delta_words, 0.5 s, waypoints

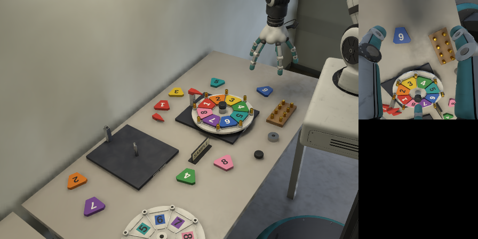R 306 707 1193, 0 100 0, -46 0 -89, 158, tips 0 -90 147, 85 -28 147, 53 73 147, -53 73 147, -85 -28 147. Base. Camera 912, -5 63 77, 100 7 0

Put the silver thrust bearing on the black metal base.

R right 1 down 100 near 1 tipaway 0
